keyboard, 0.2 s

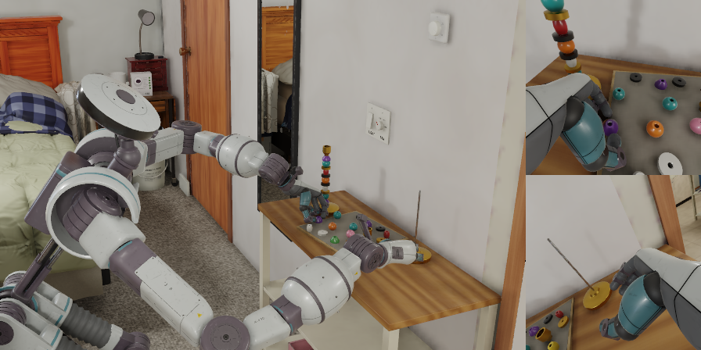R 392 887 1772, 5 50 86, 100 1 -6, 59, tips 22 19 153, 30 98 155, 6 98 154. L 200 954 2147, 33 86 -38, -61 -11 -79, 21, tips 24 -29 133, 25 -87 135, 8 -54 93. Base. Camera 1787, 0 34 94, 100 0 0

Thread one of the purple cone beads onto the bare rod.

L> f5
